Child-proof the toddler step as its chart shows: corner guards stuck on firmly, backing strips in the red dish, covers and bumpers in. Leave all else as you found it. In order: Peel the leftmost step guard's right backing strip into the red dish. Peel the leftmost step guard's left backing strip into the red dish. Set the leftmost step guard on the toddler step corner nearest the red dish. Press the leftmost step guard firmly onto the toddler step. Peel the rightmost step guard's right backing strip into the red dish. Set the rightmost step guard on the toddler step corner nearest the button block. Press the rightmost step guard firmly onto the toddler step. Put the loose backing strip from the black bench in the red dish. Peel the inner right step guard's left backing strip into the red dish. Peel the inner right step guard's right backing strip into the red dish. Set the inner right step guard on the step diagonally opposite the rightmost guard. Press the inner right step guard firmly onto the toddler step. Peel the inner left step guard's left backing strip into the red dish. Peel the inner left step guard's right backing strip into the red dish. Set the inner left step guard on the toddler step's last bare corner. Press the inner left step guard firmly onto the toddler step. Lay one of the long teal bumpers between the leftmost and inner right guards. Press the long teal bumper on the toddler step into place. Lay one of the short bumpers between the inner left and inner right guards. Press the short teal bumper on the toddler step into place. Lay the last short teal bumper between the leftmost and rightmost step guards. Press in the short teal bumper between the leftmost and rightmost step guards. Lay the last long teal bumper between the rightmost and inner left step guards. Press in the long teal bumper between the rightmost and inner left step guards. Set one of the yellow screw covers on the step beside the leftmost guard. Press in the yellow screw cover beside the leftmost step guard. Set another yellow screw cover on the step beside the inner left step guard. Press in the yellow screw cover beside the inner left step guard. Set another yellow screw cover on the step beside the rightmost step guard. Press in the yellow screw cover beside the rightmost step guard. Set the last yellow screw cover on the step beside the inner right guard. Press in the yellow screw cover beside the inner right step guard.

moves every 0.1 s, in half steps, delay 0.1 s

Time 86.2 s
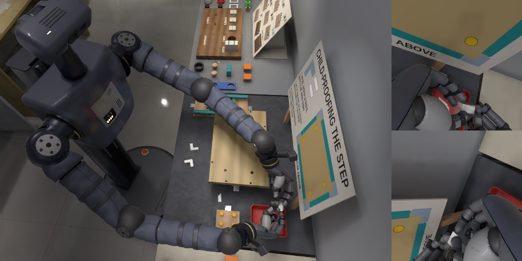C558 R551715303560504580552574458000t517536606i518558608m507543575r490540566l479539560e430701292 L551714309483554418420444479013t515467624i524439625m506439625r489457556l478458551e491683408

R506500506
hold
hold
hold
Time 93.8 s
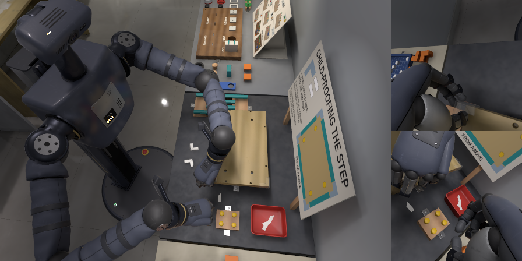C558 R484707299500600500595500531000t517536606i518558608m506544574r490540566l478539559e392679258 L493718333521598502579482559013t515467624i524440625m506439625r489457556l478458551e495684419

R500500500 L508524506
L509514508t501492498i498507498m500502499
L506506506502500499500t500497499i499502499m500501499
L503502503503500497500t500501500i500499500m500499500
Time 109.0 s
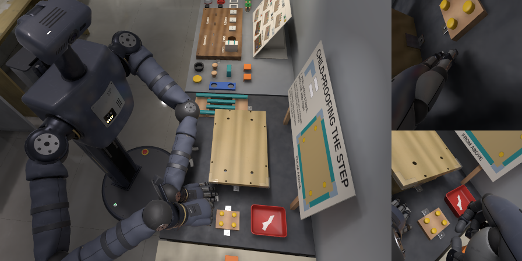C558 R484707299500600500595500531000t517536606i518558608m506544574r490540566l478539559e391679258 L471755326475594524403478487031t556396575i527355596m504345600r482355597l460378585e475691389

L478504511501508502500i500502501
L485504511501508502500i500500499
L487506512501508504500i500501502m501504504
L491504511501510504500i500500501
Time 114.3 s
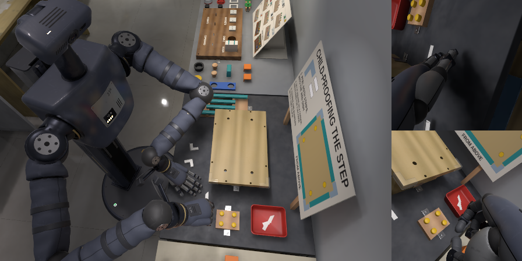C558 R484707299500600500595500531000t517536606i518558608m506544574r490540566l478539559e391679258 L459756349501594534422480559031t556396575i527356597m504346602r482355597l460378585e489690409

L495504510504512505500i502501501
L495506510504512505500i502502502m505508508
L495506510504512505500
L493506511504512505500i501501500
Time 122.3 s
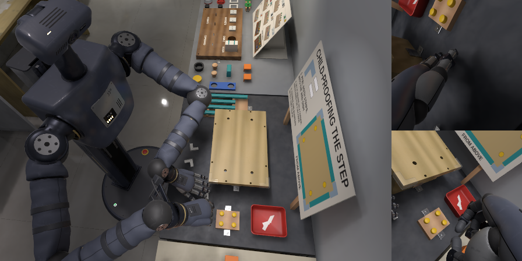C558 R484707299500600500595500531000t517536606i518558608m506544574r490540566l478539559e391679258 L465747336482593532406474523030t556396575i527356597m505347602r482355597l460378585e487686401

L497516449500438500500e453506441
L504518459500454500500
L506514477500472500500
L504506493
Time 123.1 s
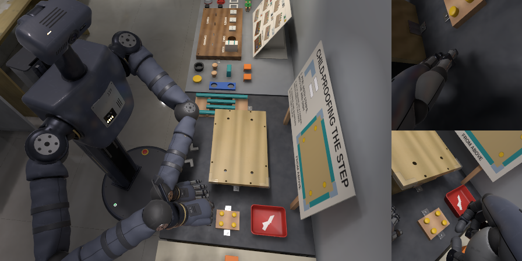C558 R484707299500600500595500531000t517536606i518558608m506544574r490540566l478539559e391679258 L464751325470593522405474481030t556396575i527356597m505347602r482355597l460378585e474690388

L500516500
L500520500
L500518500
hold
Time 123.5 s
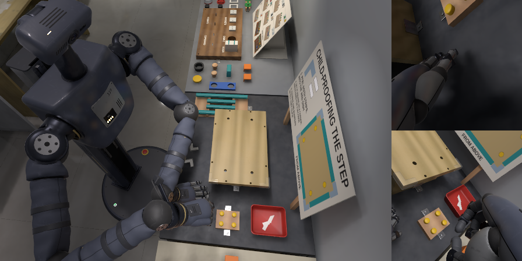C558 R484707299500600500595500531000t517536606i518558608m506544574r490540566l478539559e391679258 L464754325470593522405474481030t556396575i527356597m504346601r482355597l460378585e474691388

L501506502
hold
Li501500500
Lm501502502
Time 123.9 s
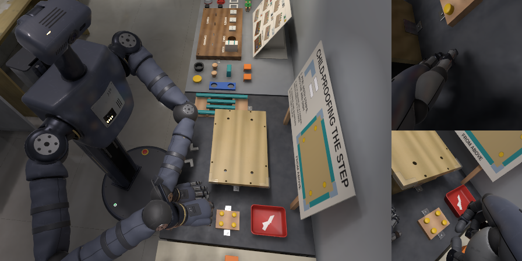C558 R484707299500600500595500531000t517536606i518558608m506544574r490540566l478539559e391679258 L464755325471593522405475481031t556396575i526356596m504346601r482355597l460378585e473691388

L500504500
hold
L500506500i501500500m501502503
hold
L497506503
L495506504m502503504
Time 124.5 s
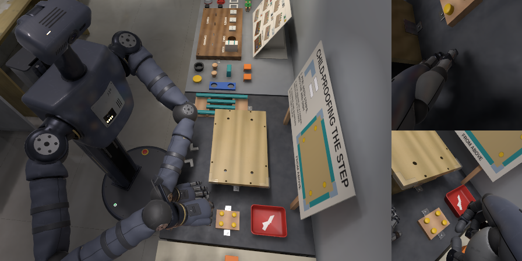C558 R484707299500600500595500531000t517536606i518558608m506544574r490540566l478539559e391679258 L464755325472593522405476481032t556396575i527355596m504345600r482355597l460378585e473691387

L492506502i501501500m502503504
L489506504m502503504
L486504509499504504500i500502502m501503504
L483504514499510504500i500502502
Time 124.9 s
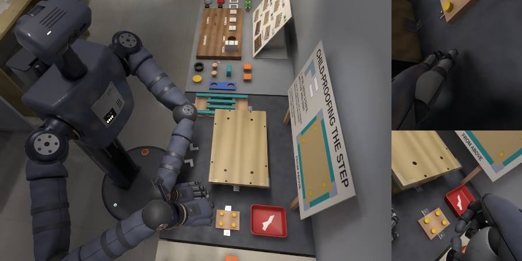C558 R484707299500600500595500531000t517536606i518558608m506544574r490540566l478539559e391679258 L463755326472594522405476482033t556396575i527355594m505343598r482355597l460378585e473692387

L482506518500516506500i500501501m500505505
L482506522500522506500i500502502m501505506
L480504525499524504500m501505506
L481504527499524504500m501507507
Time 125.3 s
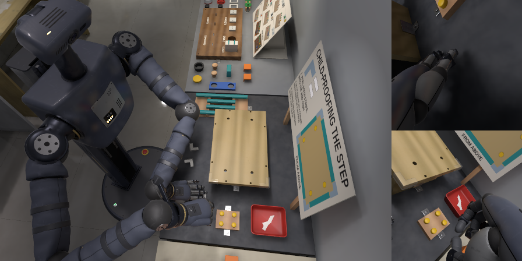C558 R484707299500600500595500531000t517536606i518558608m506544574r490540566l478539559e391679258 L460755329475594525403476494032t556396575i527355594m504344598r482355597l460378585e475693390

L483506526502526506500i500503503m501508508
L484506528502526506500i500503504
L484506528500528506500i500503504m502507507
L484506530500528506500i500504506m502507507
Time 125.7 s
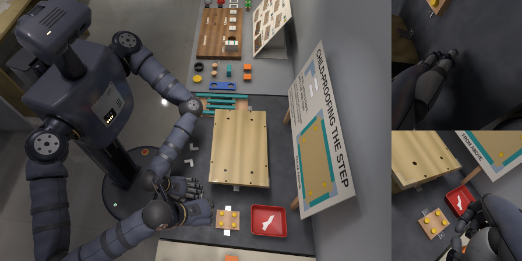C558 R484707299500600500595500531000t517536606i518558608m506544574r490540566l478539559e391679258 L457755335481594529404476512031t556396575i526356596m503346600r482355597l460378585e478693394

L484506530502528506500i501503504m503507507
L484506530504530507500m503507507
L487506531504530507500
L489506531502530508500m504506507
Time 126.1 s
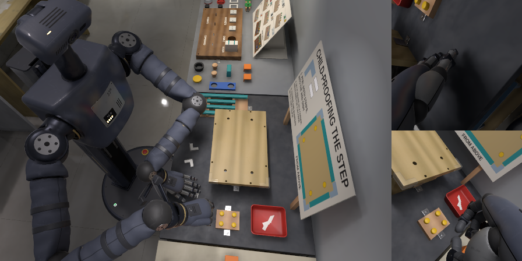C558 R484707299500600500595500531000t517536606i518558608m506544574r490540566l478539559e391679258 L455755341488594533408477531030t556396575i526357597m503347602r482355597l460378585e482692399

L489506531502530508500
L490506530504530507500
L490506530504530505500m504507507
L492506528504530505500m504506507
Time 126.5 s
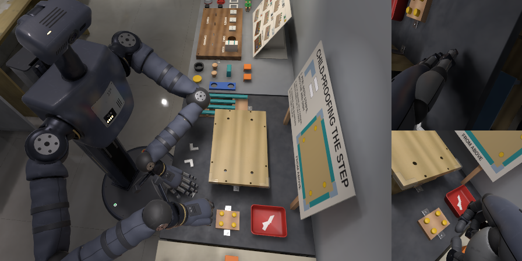C558 R484707299500600500595500531000t517536606i518558608m506544574r490540566l478539559e391679258 L454755346495594535417477550030t556396575i527357597m503347602r482355597l460378585e485691403

L494506527504530507500i501502502m505505506
L496506526504530507500
L497506526504530507500i501501501
L497506524506528505500
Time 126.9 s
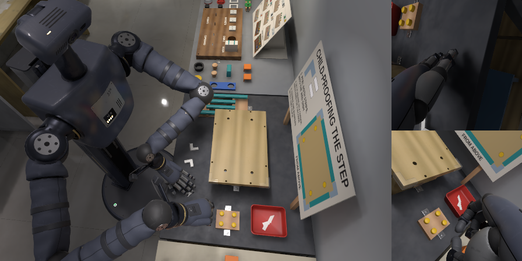C558 R484707299500600500595500531000t517536606i518558608m506544574r490540566l478539559e391679258 L453755351502594535429477566030t556396575i527357598m504347602r482355597l460378585e489688408

L498506521506528505500
L498506521506528505500
L500506521506526505500
L500506519506524505500
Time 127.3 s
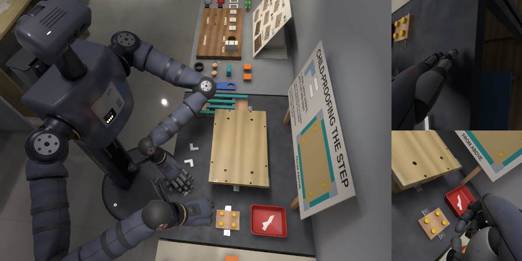C558 R484707299500600500595500531000t517536606i518558608m506544574r490540566l478539559e391679258 L454755355509594534443477579030t556396575i527357598m504347602r482355597l460378585e492686413

L499506517506524505500i500500501m504505505
L501506516506522505500
L500506515506520505500
L502506512506520505500i500501500
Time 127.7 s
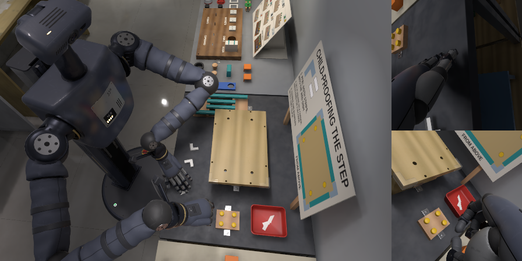C558 R484707299500600500595500531000t517536606i518558608m506544574r490540566l478539559e391679258 L454755358514593533456476587030t556396575i527356597m504347602r482355597l460378585e494683416

L502504512505518503500i500504504m505505505
L501506510505516503500i500502502
L500506508505512503500i500500499
Li500499498m504504504
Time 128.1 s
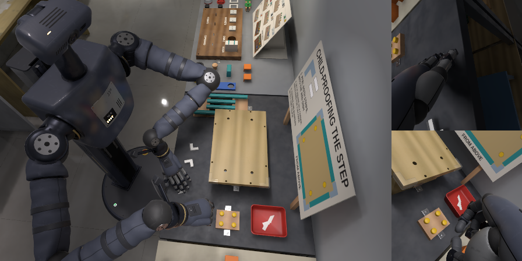C558 R484707299500600500595500531000t517536606i518558608m506544574r490540566l478539559e391679258 L455755359518594531466477591029t556396575i527358598m505347603r482355597l460378585e496681419

hold
hold
Lm503504504
L500498500500500500500
L501490502505502503500
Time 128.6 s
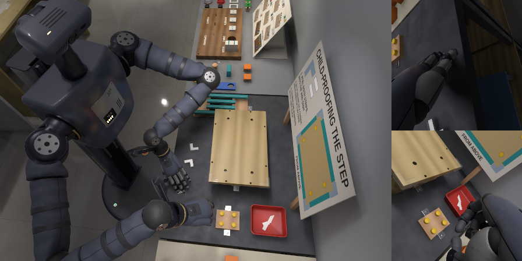C558 R484707299500600500595500531000t517536606i518558608m506544574r490540566l478539559e391679258 L455755359518594530467476592030t556396575i527357597m505347602r482355597l460378585e496681420

L502480508m502503504
L516468524m501501502
L534462542m498498498
L542464550m497497496
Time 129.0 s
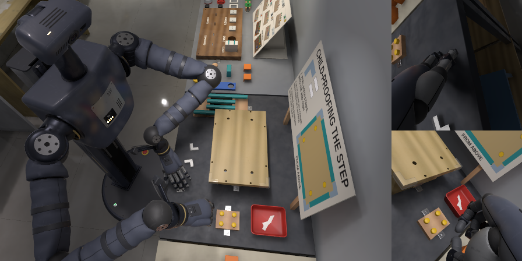C558 R484707298500600500595500531000t517536606i518558608m506544574r490540566l478539559e391679258 L457750363517593532468474591028t556396575i527357597m508350606r482355597l460378585e499676426

L537468545m497497496
L523480526e508472533
L507492510
L500500500502500499500
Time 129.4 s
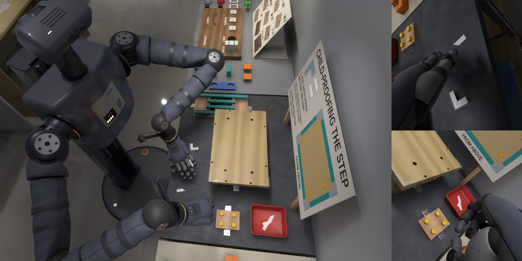C558 R484707299500600500595500531000t517536606i518558608m506544574r490540566l478539559e391679258 L464744370517593532468474591030t556396575i527357597m505347602r482355597l460378585e501670435

L500500500
L500500500
L501498496506512506500
L503496489515526514500
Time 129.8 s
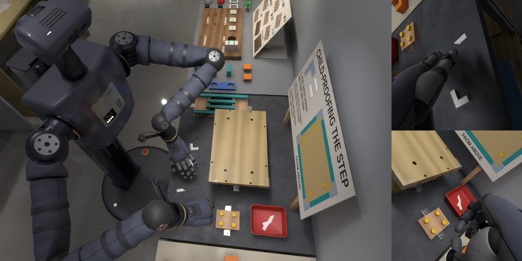C558 R484707299500600500595500531000t517536606i518558608m506544574r490540566l478539559e391679258 L464744370517593533468474591030t556396575i527357597m505347602r482355597l460378585e501670434

L506492479518542524500
L508492470517552535500
L510502470506546534500
L507514475496532526500
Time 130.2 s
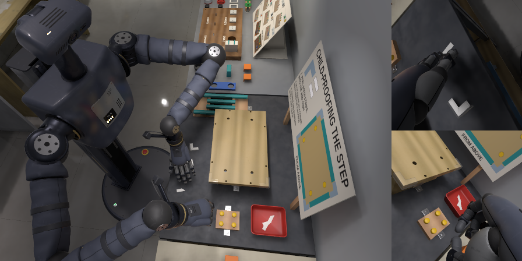C558 R484707298500600500595500531000t517536606i518558608m506544574r490540566l478539559e391679258 L465743366511591540505459591030t556396575i527357597m505347602r482355597l460378585e502664433

L505514488494516514500
hold
L500500500
hold
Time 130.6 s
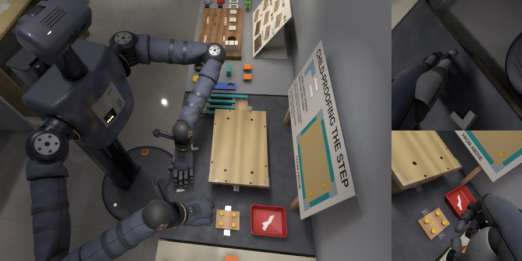C558 R484707299500600500595500531000t517536606i518558608m506544574r490540566l478539559e391679258 L465745363507593536518463591030t556396575i527357597m505347602r482355597l460378585e502665435

L500502500
L500518500
L502532499
L502532499
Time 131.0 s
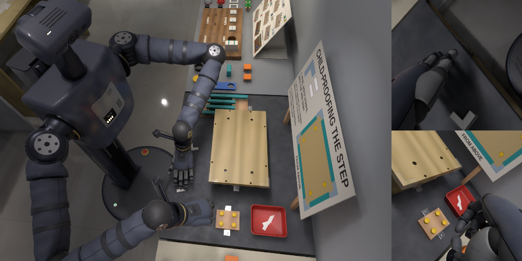C558 R484707299500600500595500531000t517536606i518558608m506544574r490540566l478539559e391679258 L465747363507593536518463591030t556396575i527357597m505347602r482355597l460378585e502666435

L502522499
L498512501
hold
Lm500501502
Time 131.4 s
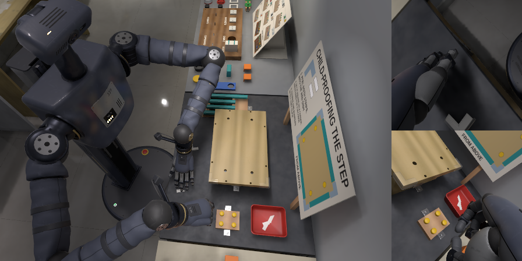C558 R484707299500600500595500531000t517536606i518558608m506544574r490540566l478539559e391679258 L466751363507593536518464591030t556396575i527357597m504346601r482355597l460378585e501669434

hold
hold
L501504502
hold
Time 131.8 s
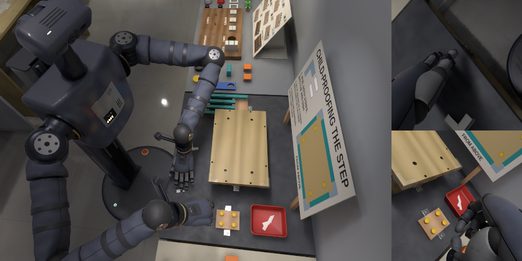C558 R484707299500600500595500531000t517536606i518558608m506544574r490540566l478539559e391679258 L465751363507594535518465592030t556396575i527357597m504345601r482355597l460378585e501669435

L489504504
L475504506
L464502507
L462502505
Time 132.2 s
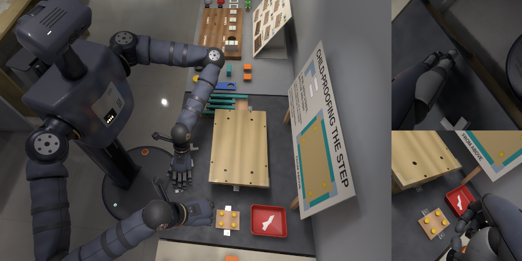C558 R484707299500600500595500531000t517536606i518558608m506544574r490540566l478539559e391679258 L461751363507594535518465592031t556396575i527357597m503345600r482355597l460378585e501671434

L460504506m503502503
L461504508m503503503
L463504507m503503503
L464504507m503503503
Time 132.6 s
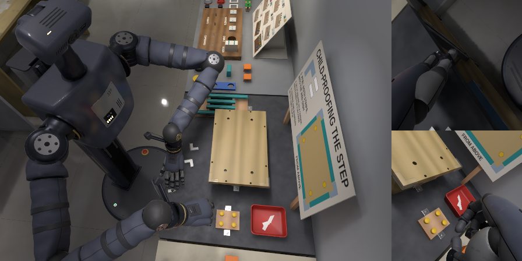C558 R484707299500600500595500531000t517536606i518558608m506544574r490540566l478539559e391679258 L455752364507594535518465592031t556396575i527357597m503344600r482355597l460378585e500672432

L475504506m503505505
Lm503505506
Lm503505506
hold
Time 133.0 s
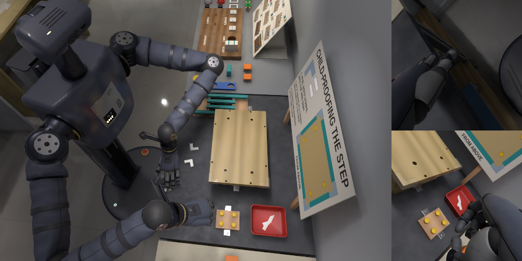C558 R484707299500600500595500531000t517536606i518558608m506544574r490540566l478539559e391679258 L451752364507594535518465592031t556396575i527357597m504345600r482355597l460378585e500674431

R498502501t500497501i499502500 Lm502506506
R483514507508510506500 Lm502506506
R463528516519522513500t500498500i500502500 Lm502506506
R438546530532536522500t500499500 Lm502506507
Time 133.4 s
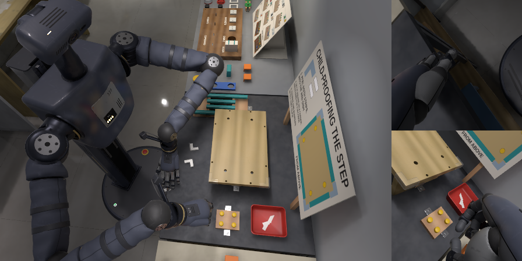C558 R480710300496600506597502524003t517534607i518560608m506544574r490540566l478539559e389680258 L451752364506594534518465592030t556396575i527357597m505346601r482355597l460378585e500674431

R418560540542548529500 Lm502506507
R412566546548554533500
R412564548549556535500
R417560551549558537500
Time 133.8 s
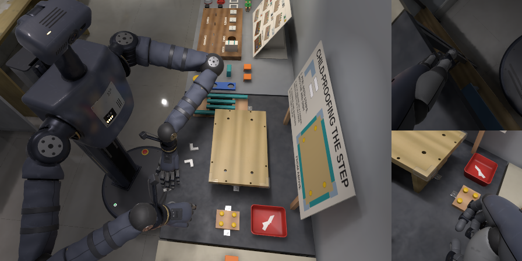C558 R464721310484591537598519495004t517533607i518561608m506544574r490540566l478539559e378682258 L451751364506594534518465592030t556396575i527357597m505347602r482355597l460378585e500674431

R424556553549558537500 Lm501506506
R430552551549558537500
R435550547551558537500
R442548543550558535500
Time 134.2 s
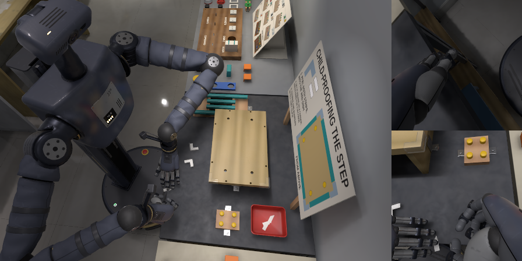C558 R447733323489562577577555467004t517533607i518561608m506544574r490540566l478539559e361680258 L451751364506594534518465592030t556396575i527357597m505347602r482355597l460378585e500674431

R450546541549558535500
R455544537549558535500
R459546531549558535500
R468548525549556535500 Lm501506507
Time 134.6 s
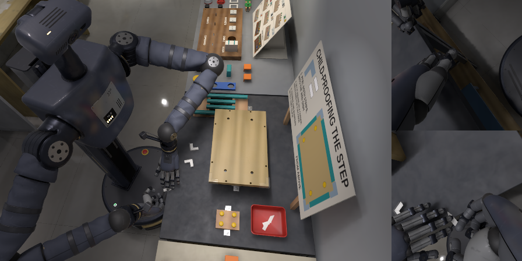C558 R439741331510535593548581465004t517533607i518561608m506544574r490540566l478539559e355678259 L451751364506594534518465592030t556396575i527357597m504347602r482355597l460378585e500674431

R472548519549556535500
R481554512549556535500
R490556507546554534500e493528512
R504554501537544526500
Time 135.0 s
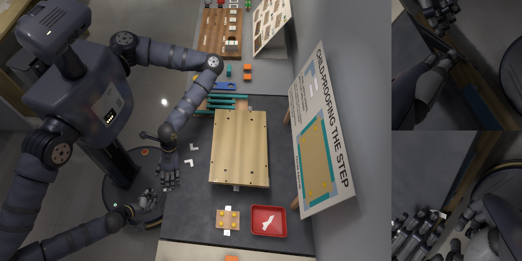C558 R435751335544508590513598485004t517533607i518561608m506544574r490540566l478539559e350681262 L451751364507594534518465592030t556396575i527357597m504347602r482355597l460378585e500674431

R516546497525530520500
R514528498514516510500
Lm502506506
hold
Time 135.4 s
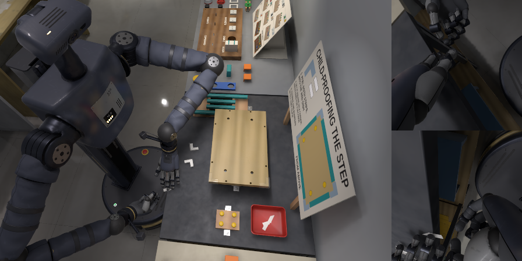C558 R438758334560500580500600501004t517533607i518561608m506544574r490540566l478539559e350688265 L451751364506594534518465592030t556396575i527357597m504347602r482355597l460378585e500674431

hold
R510498505498498501500 Lm501505506
R521498513
R526498517 Lm501505506
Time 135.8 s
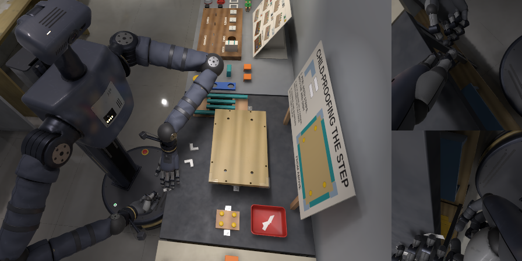C558 R440758335560500580500600500004t517533607i518561608m506544574r490540566l478539559e352689265 L451751364507594534518465592030t556396575i527357597m504346602r482355597l460378585e500674431

R522498518 Lm501504504
R515498514
R510500512
R507500510 Lm501506506
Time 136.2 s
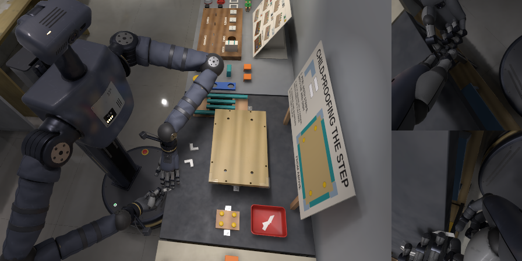C558 R443758338560500580500600500004t517533607i518561608m506544574r490540566l478539559e354692265 L451751364507594534518465592030t556396575i527357597m504346602r482355597l460378585e500674431

R507500508
hold
hold
hold
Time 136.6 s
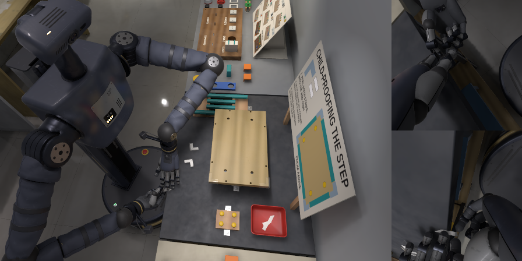C558 R444758339560500580500600500004t517533607i518561608m506544574r490540566l478539559e355694266 L451751364506594534518465592030t556396575i527357597m504347602r482355597l460378585e500674431

Rt500505500i500495500
hold
Ri500495500
Ri501495500
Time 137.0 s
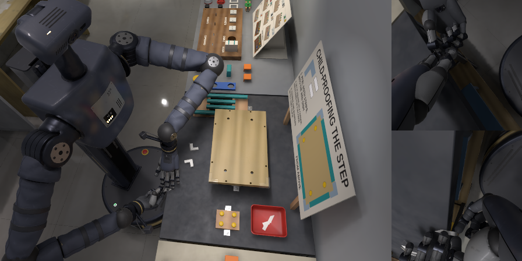C558 R444758339560500580500600500000t517537607i518557608m506544574r490540566l478539559e355694266 L451751364507594534518465592030t556396575i527357597m504347602r482355597l460378585e500674431

Ri501495500
Rt500501500
Rt500503500
Rt500500499i500499499
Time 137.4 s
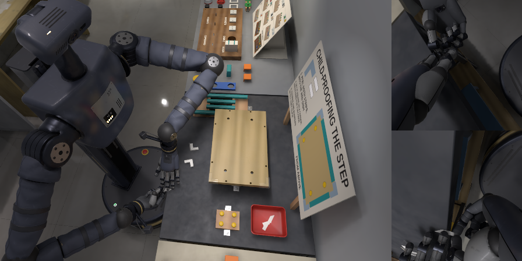C558 R444758339560500580500600500000t517539607i519552609m506544574r490540566l478539559e355694266 L451751364507594534518465592030t556396575i527357597m504347602r482355597l460378585e500674431

Rt501505497i501494496m500500499r500500499l500500499
Rt502509494i502490493m500500497r500500497l501500497
Rt502512493i502488492
Rm500500497r500500497
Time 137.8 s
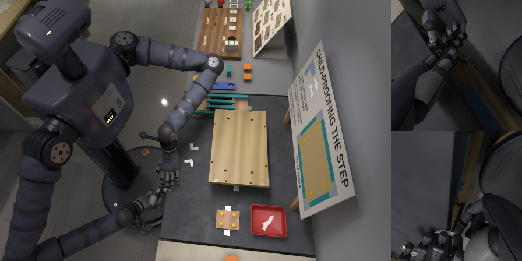C558 R444758339560501580500600500000t517540606i519551608m506544572r490540564l479539558e355694266 L451751364506594534518465592030t556396575i527357597m504347602r482355597l460378585e500674431

Rt502512493i503488492m500500497r500500497l501500498
Ri503487491m500500497l500500498
Rt502512492m500500497r500500497l500500498
Rt502513492m500500497r500500497l500500498 Lm502505506
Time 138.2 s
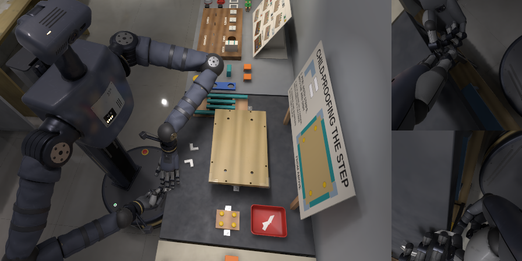C558 R444758339560500580500600500000t517540606i519551608m506544569r490540561l479539555e355694266 L451751364506594534518465592030t556396575i527357597m504347602r482355597l460378585e500674431

Rm500500497l500501498
Ri503486490m500500497r500501497l500501498
Rt502514491m500500497l500501498
Ri503485489 L507504502506508500500m501505505
